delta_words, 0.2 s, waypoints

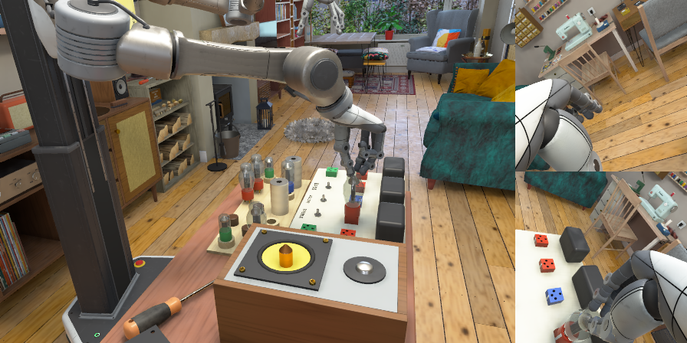R 180 313 706, 1 100 -1, 91 -1 41, 6, tips 17 39 134, 26 61 136, 7 61 133, -10 43 70. L 186 91 1268, 0 100 0, -100 0 9, 104, tips 9 10 133, 25 -112 135, 7 -113 135, -11 -113 131. Camera 488, -2 40 92, 100 5 0

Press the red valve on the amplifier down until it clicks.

R left 2 down 5 away 1 tipleft 1 close 6t500506499i500498499m500500501r500500498 L right 1 near 1
